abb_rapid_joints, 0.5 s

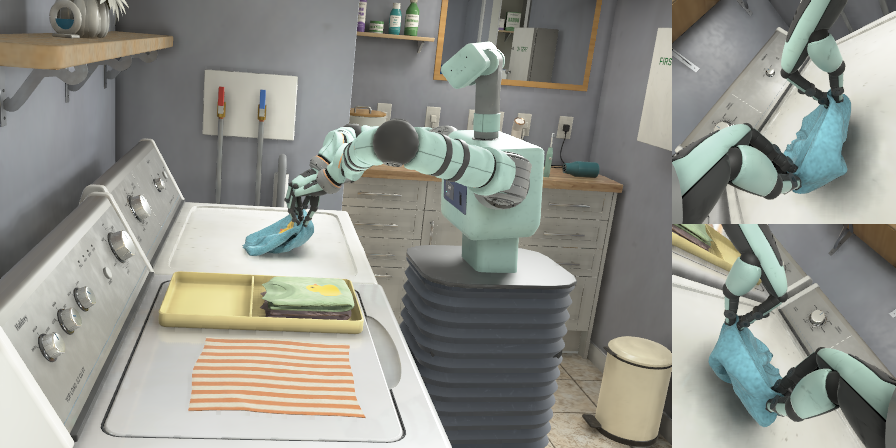R joints 73 61 -60 126 75 -84 87, 474 -108 74, 9 4 -99, 93 36 10, 1, tips 13 31 105, 19 43 106, 3 45 105. L joints 105 47 -93 116 72 -69 104, 476 2 74, 9 -4 -99, -91 40 -10, 0, tips 12 -30 105, 18 -41 105, 3 -43 105. Torso joints 270. Base. Camera 676 1701 529, -16 -95 -26, -99 15 8
T_ROB_R: MoveAbsJ [72.8,61.3,-60.4,125.6,74.9,-84.1,87.0], vmax, fine, tool0;
T_ROB_R: g_MoveTo 0.7;
T_ROB_R: Set_thumb [13.4,30.6,105.2];
T_ROB_R: Set_index [19.3,42.7,105.7];
T_ROB_R: Set_middle [3.0,45.1,105.0];
T_ROB_L: MoveAbsJ [105.1,46.7,-93.2,116.3,71.9,-68.6,103.9], vmax, fine, tool0;
T_ROB_L: g_MoveTo 0.0;
T_ROB_L: Set_thumb [12.0,-29.9,105.0];
T_ROB_L: Set_index [17.7,-41.2,105.2];
T_ROB_L: Set_middle [3.2,-42.7,104.7];
Set_torso [269.8];
Set_base [0.0,0.0,0.0];

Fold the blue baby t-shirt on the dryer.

T_ROB_R: MoveAbsJ [78.9,61.3,-58.8,120.7,82.6,-86.7,85.8], vmax, fine, tool0;
T_ROB_R: g_MoveTo 0.0;
T_ROB_R: Set_thumb [15.5,55.0,95.1];
T_ROB_R: Set_index [16.0,27.7,98.6];
T_ROB_R: Set_middle [3.7,38.6,101.8];
T_ROB_L: MoveAbsJ [109.1,47.8,-91.1,111.1,80.1,-67.5,96.1], vmax, fine, tool0;
T_ROB_L: Set_thumb [15.3,-53.1,95.6];
T_ROB_L: Set_index [16.1,-26.9,98.5];
T_ROB_L: Set_middle [3.7,-37.3,102.0];
Set_base [0.0,-0.2,0.0];
